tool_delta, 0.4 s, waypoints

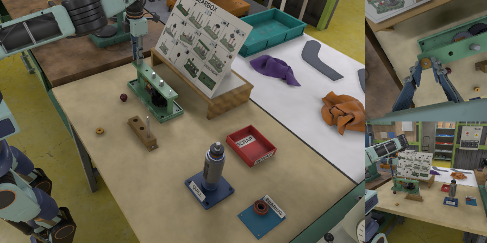R -155 684 1051, 0 100 0, 51 0 -86, 27. Base. Camera 826, 3 71 70, 100 -5 0

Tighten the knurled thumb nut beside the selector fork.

R500499499500500599473 B500500500
